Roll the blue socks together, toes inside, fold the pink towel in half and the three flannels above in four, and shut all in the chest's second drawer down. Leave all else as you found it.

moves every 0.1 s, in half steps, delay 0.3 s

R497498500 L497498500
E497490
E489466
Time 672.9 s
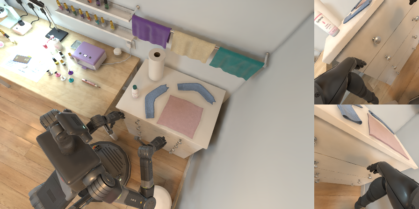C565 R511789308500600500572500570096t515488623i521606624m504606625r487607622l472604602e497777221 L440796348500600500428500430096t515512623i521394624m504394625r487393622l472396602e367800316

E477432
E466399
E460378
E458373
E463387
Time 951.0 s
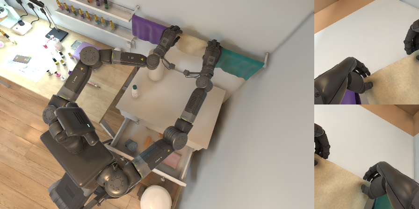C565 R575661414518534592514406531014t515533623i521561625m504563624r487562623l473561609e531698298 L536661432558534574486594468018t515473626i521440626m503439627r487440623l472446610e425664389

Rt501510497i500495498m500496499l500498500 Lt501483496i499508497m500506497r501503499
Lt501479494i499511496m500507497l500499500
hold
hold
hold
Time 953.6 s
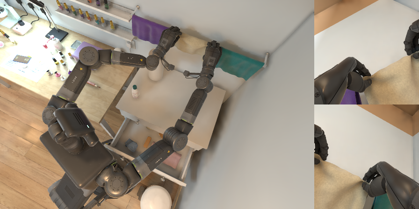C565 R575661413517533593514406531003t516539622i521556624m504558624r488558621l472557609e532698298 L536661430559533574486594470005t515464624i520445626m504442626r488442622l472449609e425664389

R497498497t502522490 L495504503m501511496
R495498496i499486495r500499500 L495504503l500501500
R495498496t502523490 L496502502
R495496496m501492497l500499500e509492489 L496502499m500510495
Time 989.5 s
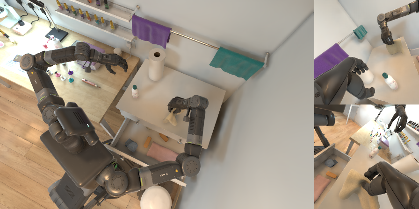C565 R536730347499600495412501548002t517541623i523559626m504557625r487552622l472553609e546703268 L454700396531595500406531488056t515489624i521418625m504418625r487417622l472415609e342685391

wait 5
R503496490500504500500
R507494482500510500500
R511490470500516500500
R515488463500520500500
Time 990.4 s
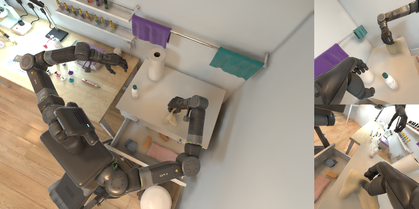C565 R536730347498600495412501548002t517541623i523559626m504557625r487552622l472553609e546703268 L454700396531595500406531488056t515489624i521418625m504418625r487417622l472415609e342685391

R519488451500526500500
R521490445502532501500
R521490442502534501500
R521492442502536501500
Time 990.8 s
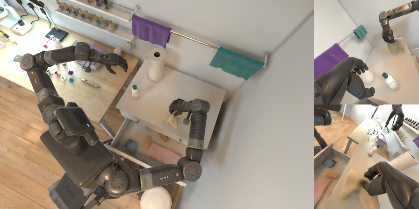C565 R538729342498600495417501556002t517541623i523559626m504557625r487552622l472553609e548703262 L454700396531595500406531488056t515489624i521418625m504418625r487417622l472415609e342685391

R517494444502536501500e500492418
R516496446502536501500
R513496446500534500500
R511496445500534500500
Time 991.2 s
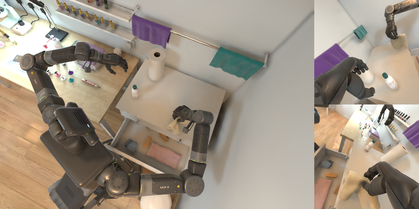C565 R542727332497600497432500573002t516541623i523559626m504557625r487552622l472553609e549704247 L454700395531595500406531488056t515489624i521418625m504418625r487417622l472415609e342685391

R509498448500534500500
R506500448499536502500
R503508448499534502500
R504514447497534500500
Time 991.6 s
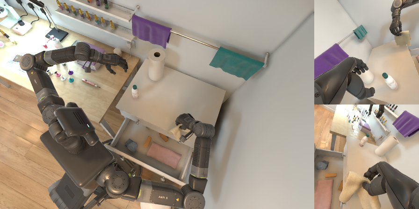C565 R545727321496600498451500587002t515541623i523558626m504557625r487552622l472553609e548702231 L454700395531595500406531488056t515489624i521418625m504418625r487417622l472415609e342685391

R502522447497534500500t504525488
R502528447497536500500
R500536449497534500500m501491496
R501540452496534499500
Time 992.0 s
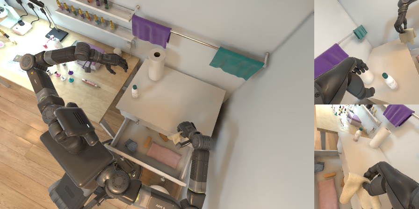C565 R546729311495600498473500596002t514541623i523558626m504558625r487552622l472553609e544700217 L454700395531595500406531488056t515489624i521418625m504418625r487417622l472415609e342685391

R497544456496534499500
R495546462496534499500
R492550468494530501500
R490554474494526501500
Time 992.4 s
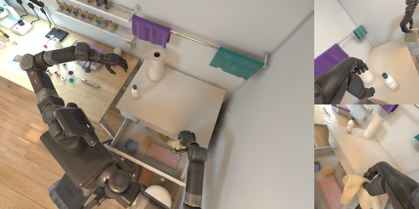C565 R546736301495600497496503600002t514541623i523557626m505558625r487552622l472553609e538697203 L454700395531595500406531488056t515489624i521418625m504418625r487417622l472415609e342685391

R492564478492522501500
R492576481492520501500
R493584484492518501500r500499499
R494590485492516501500
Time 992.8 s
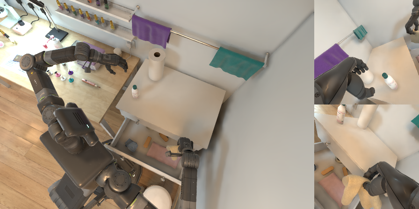C565 R545745295494600495517506598001t513541623i523557626m505558625r487552622l472553609e533694196 L454700395531595500406531488056t515489624i521418625m504418625r487417622l472415609e342685391

R494592485492516501500
R494592485492518501500
R493588484490514502500
R491584485487508503500
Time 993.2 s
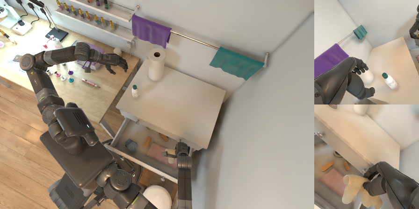C565 R543762291492599490530512595001t512541623i523557626m505558625r487552622l472553609e533696196 L454700395531595500406531488056t515489624i521418625m504418625r487417622l472415609e342685391

R491582485487504503500
R493582487488504506500e513530526
R494584485488504506500m500490496
R496582486488502506500
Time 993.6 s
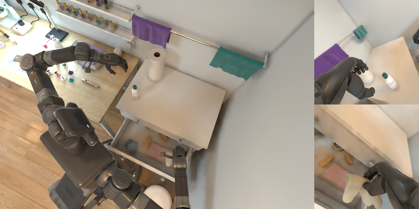C565 R542780288489598484538519591001t512541623i523556626m505558625r487552621l472553609e535701199 L454700395531595500406531488056t515489624i521418625m504418625r487417622l472415609e342685391

R493574487489502504500
R493560489490502502500t506526488
R496546492493502502500
R498532496
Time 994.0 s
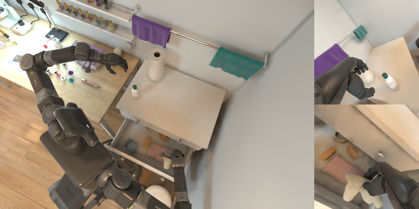C565 R541796285485596476539528588001t512541623i523556625m505558625r487552621l472553609e537708205 L454700395531595500406531488056t515489624i521418625m504418625r487417622l472415609e342685391

R498516496497500500500l500499500
Ri497484493r501499500
hold
hold
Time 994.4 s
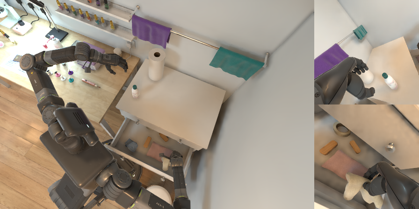C565 R540807283483594472539533586001t512541623i523556625m504558625r487552621l472553609e538713208 L454700395531595500406531488056t515489624i521418625m504418625r487417622l472415609e342685391

Rr500499500
hold
R502498501
R500498503
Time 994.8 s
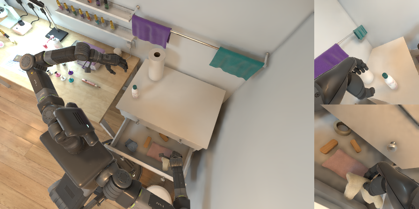C565 R540807283483594471539534586001t512541623i522556625m504558625r488552622l472552609e538713208 L454700395531595500406531488056t515489624i521418625m504418625r487417622l472415609e342685391

hold
hold
hold
hold
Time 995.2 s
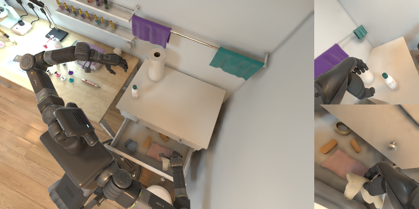C565 R540807283483594471539534586001t512541623i522556625m504558625r488551622l472552609e538713208 L454700395531595500406531488056t515489624i521418625m504418625r487417622l472415609e342685391

hold
hold
hold
hold
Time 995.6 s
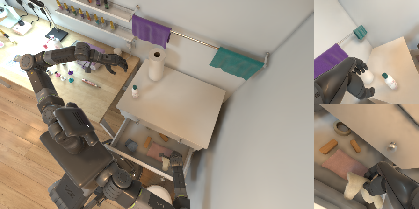C565 R540807283483594471539534586001t512541623i522556625m504558625r488551622l472552609e538713208 L454700395531595500406531488056t515489624i521418625m504418625r487417622l472415609e342685391

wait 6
R500504500
R500510500500502500500
R500518503
R502520504
R504524508499500502500
R504526514
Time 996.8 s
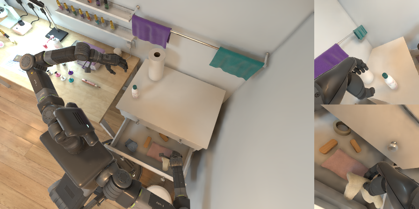C565 R540809283483594471539534586001t512541623i522556625m504558625r488551622l472552609e538714209 L454700395531595500406531488056t515489624i521418625m504418625r487417622l472415609e342685391

R508524519
R511522524
R513520528
R513522531
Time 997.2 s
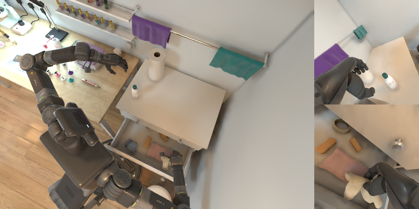C565 R541814285482594470539534585001t512541623i522556625m504558625r488551622l472552609e538717211 L454700395531595500406531488056t515489624i521418625m504418625r487417622l472415609e342685391

R513522528504500498500
R512522523507500495500
R511524522508502496500e501514518
R510526523508500496500
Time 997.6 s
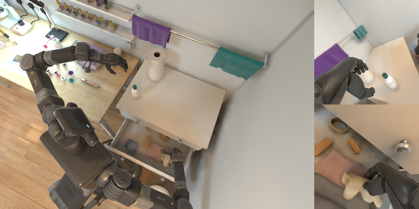C565 R543818291482594470539534585001t512541623i522556625m504558625r488551622l472552609e539722217 L454700395531595500406531488056t515489624i521418625m504418625r487417622l472415609e342685391

R511524522509500495500
R509524520509500495500
R509524518511500493500
R508524519512500494500
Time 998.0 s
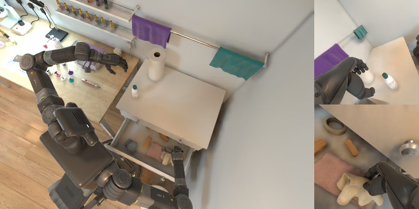C565 R545823295484596475540529587001t511541623i522556625m504558625r488551622l472552609e539725221 L454700395531595500406531488056t515489624i521418625m504418625r487417622l472415609e342685391

R509522518513500493500
R509520518513502493500
R504516514512500494500
R504514511511500496500
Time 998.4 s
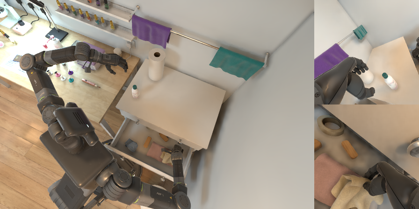C565 R547828300488598483541521589001t511541623i522556625m504558626r488551622l472552609e538729223 L454700395531595500406531488056t515489624i521418625m504418625r487417622l472415609e342685391

R505508507508500496500
R503508505505500497500
hold
hold
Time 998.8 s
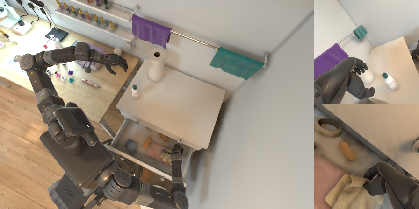C565 R549832303491599490542513590001t511541623i522557626m504558626r488551622l472552609e536733224 L454700395531595500406531488056t515489624i521418625m504418625r487417622l472415609e342685391

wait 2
R502500501508500496500
R502500504516500493500
R501502506520500491500t506517493i498490496m500494497r500503500l500504500
R504500508522500489500t504505498i499496498m500496498r500505500l500506500
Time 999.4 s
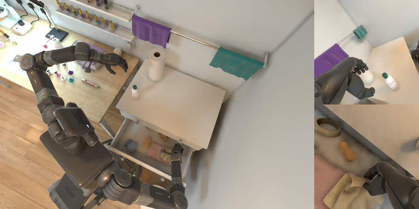C565 R549833303492599492542511590001t511541623i522557626m504558626r488551622l472552609e535734224 L454700395531595500406531488056t515489624i521418625m504418625r487417622l472415609e342685391

R504498508520500491500t504489501i499506499m500505499r500510500l499511500
R505498507518500491500t504493501i500501499m500500499r500505500l500506500
R502496504513500493500t504489502i500506500m500505500r500508500l500508500
R500494503511500496500t502485501i500510500m500509500r500511500l501509500
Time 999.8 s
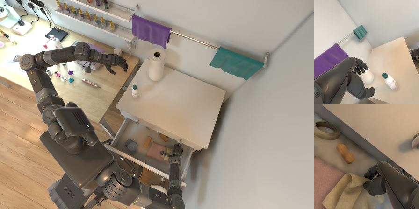C565 R550833305498600503542498591002t511541623i521558626m504559626r488554622l472556609e531738220 L454700395531595500406531488056t515489624i521418625m504418625r487417622l472415609e342685391

R498484499511500496500t501479500i500515500m500513500l500513500
R498472493512500494500t500484499i500514500m500513500r500512500l500514500
R493460487511500493500t499493499m500510500r500510500l500511500
R488452483t499500500r500508500l501506500
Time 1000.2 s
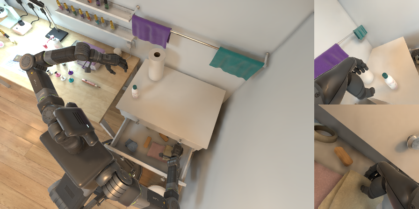C565 R550832306502599513541487590022t516527625i521565625m504565625r488565622l472567609e526742216 L454700395531595500406531488056t515489624i521418625m504418625r487417622l472415609e342685391

R477450474499500502500
R471450466491500505500
R465458461485500509500
R462468461484500507500
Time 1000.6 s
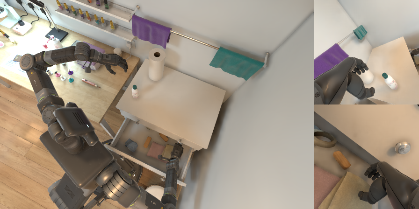C565 R549826304506598520541480589050t516513624i521579625m504579625r487578622l472582609e523741209 L454700395531595500406531488056t515489624i521418625m504418625r487417622l472415609e342685391

R475482474488500506500
R487492487
hold
hold
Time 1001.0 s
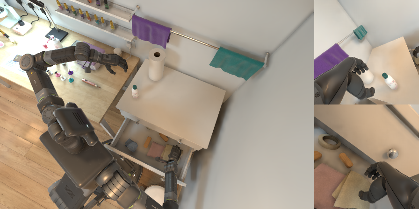C565 R543817297502599512541488590050t515514624i521579625m504579625r487580622l473582609e526732203 L454700395531595500406531488056t515489624i521418625m504418625r487417622l472415609e342685391

hold
R507488495
R514476489
R524458480
R530448475
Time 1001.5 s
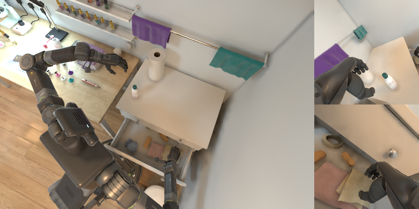C565 R541817296501600509542491591050t515514624i521579625m504579625r487580622l473582609e526730202 L454700395531595500406531488056t515489624i521418625m504418625r487417622l472415609e342685391

R533442472
R533444472
R526454477
R521464484
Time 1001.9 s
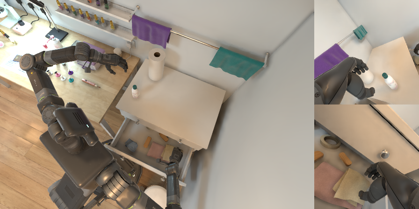C565 R545810292501600509542491590050t515514624i521579625m504579625r487580622l473582609e529722200 L454700395531595500406531488056t515489624i521418625m504418625r487417622l472415609e342685391

R510480490
hold
hold
hold
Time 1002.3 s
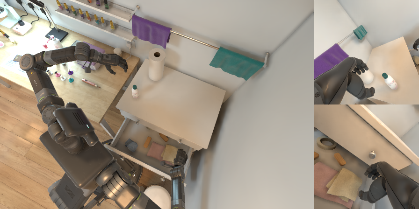C565 R551801288501600509542491591050t515514624i521579625m504579625r487580622l473582609e531711197 L454700395531595500406531488056t515489624i521418625m504418625r487417622l472415609e342685391

R500484500502500501500t500501500i500499500m500499500r500499500l500499500 L500496503500498497500t500497500i500501500m500501500r500503500l500503500
R499468502 L501494506500496497500t501492500i500503500m500502500
R497444503503498500500 L498490509499494494500t500498500i500501500m500501500
R495430506504498501500 L497486513502492491500t500494500i500504500m500502500
R495412509504498501500 L497482516502490488500t500502500i500501500
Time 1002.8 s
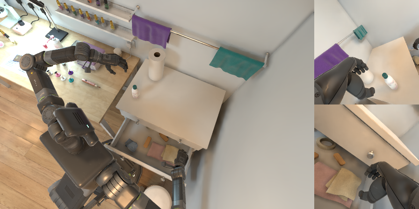C565 R551799287500600510542491591049t515515624i521579625m504579625r487580622l473582609e531710197 L454700395531595500406531488056t515488624i521418625m504418625r487418622l472416609e342685391

R493400515506496502500 L498480519503488487500
R491394518506496502500 L499478520501488486500
R490394522507496501500 L498478522501486486500
R487398528510496500500 L500478523501486486500
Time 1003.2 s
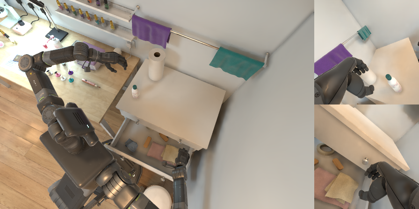C565 R551787288500599512541489591048t515515624i521578625m504579625r488579622l473581609e531700195 L454697398536593502408536483047t515483624i521422625m504420625r487420622l472418609e340686390

R488402534514496499500 L501478521503488487500
R489406542518496497500 L501478521503488487500
R488406552521496496500 L502478523503488487500
R487410561520496498500 L502478523501486486500
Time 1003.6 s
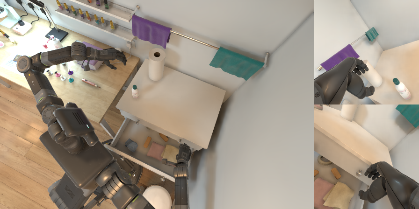C565 R549766293499599517538485591048t515515624i521578625m504579625r487579622l473581609e530689192 L454693402544589507414545476050t515486624i521421625m504421625r487420622l472418609e338687388

R484410567520496498500 L502478523501486486500
R483416569520496498500 L504478521503488487500
R481418567519496495500 L504478521503488487500
R481418567519498495500 L506478521503488487500
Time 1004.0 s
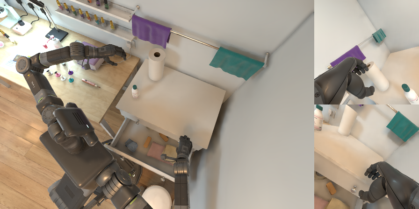C565 R546748303501596529535472589048t515515624i521578625m504579625r487579622l473581609e529687192 L455689406551585512421553470050t515486624i521421625m504421625r487420622l472418609e337687388

R477420566519500495500e529560547 L506478521501486486500
R475422570521500496500e532562559 L506478521501486486500
R472424570519498495500 L506478521503486487500t500499500r500501500l500501500
R471426571519498495500 L508478522504488488500i500501500m500501500e506492505
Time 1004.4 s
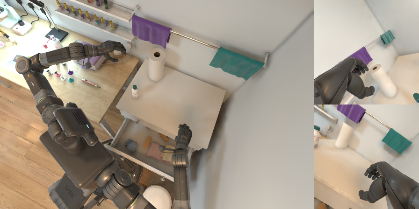C565 R543731316502591541533460586048t515515624i521578625m504579625r487579622l473581609e533699197 L456684411558580518428560464050t515486624i521421625m504421625r487420622l472418609e337687387

R469428573519500495500 L509478520506488489500e509492505
R467426576521500494500 L509476520509488489500e511494506
R467430576519500495500 L509478520509486489500e513496506
R467432576519498495500 L509476520509486489500
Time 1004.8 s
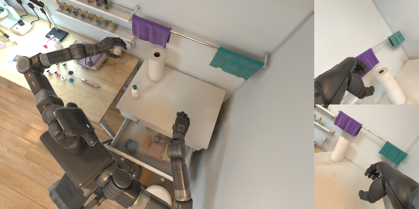C565 R538717330504585552531449580048t515515624i521578625m504579625r487579622l473581609e540711211 L457680415562574525437566459050t515485624i521421625m504421626r487421622l472419609e338687388

R466434578519498495500 L511476519509486489500
R468436577521500494500 L511476519510488490500
R467434579521500494500 L511476519510488490500
R470436579519500495500 L509476520510486490500
